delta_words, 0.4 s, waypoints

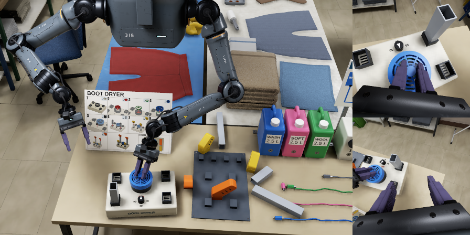R -389 1226 1115, 28 79 -55, -90 0 -44, 70. L -148 1393 1096, -28 78 -55, -89 0 45, 22. Base. Camera 2383, 0 69 72, 100 0 0

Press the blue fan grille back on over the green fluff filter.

R right 0 L left 1 down 6 away 1 tipaway 0 close 22 B500500500
